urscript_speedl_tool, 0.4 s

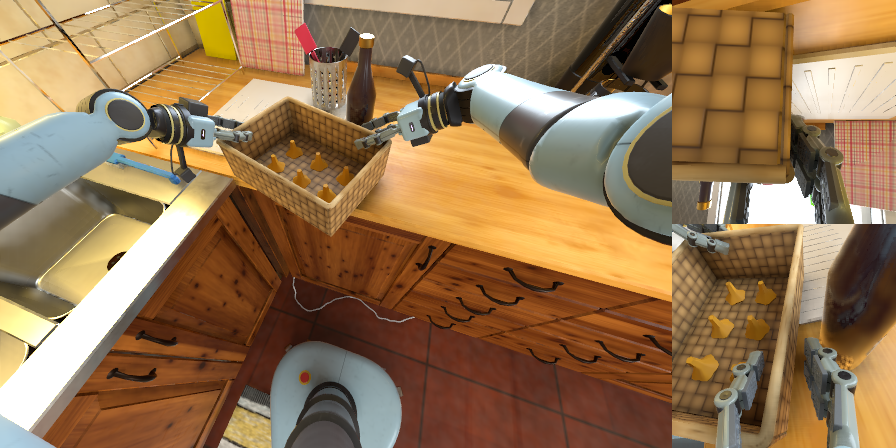R 64 324 444, -76 57 31, 44 11 89, 42. L -210 323 458, 49 57 66, -81 1 59, 5. Camera 413, 0 84 54, 100 0 0

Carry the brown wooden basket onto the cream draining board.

speedl(in_tool([0.022, -0.003, -0.051, 0.00, 0.01, -0.04]), a=5) # right
rq_move(152) # right
speedl(in_tool([0.000, 0.000, 0.000, 0.00, 0.00, 0.00]), a=5) # left
rq_move(254) # left
